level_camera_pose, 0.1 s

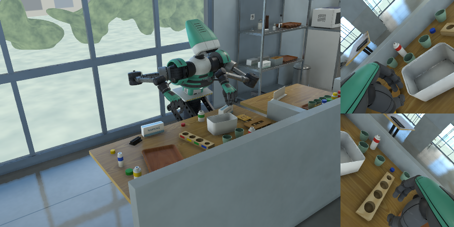R 6 729 1752, 9 99 -6, 72 -11 -69, 35, tips 15 22 124, 23 72 125, 6 71 125, -10 40 67, -22 39 60. L 350 761 1913, 6 99 -12, -38 13 92, 12, tips 15 -34 123, 23 -61 125, 6 -61 124, -9 -40 66, -21 -39 59. Base. Camera 913, -2 39 92, 100 6 0
R501682688509599494572489431035t500500500i500500500m500500500r500500500l500500500 L587690728506599488462513592012t500500500i500500500m500500500r500500500l500500500 B500500500

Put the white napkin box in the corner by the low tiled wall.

R489686686510599494574488434035i500500501m500499500 L577696723507599486464515592017t500503501i501498501m500498501
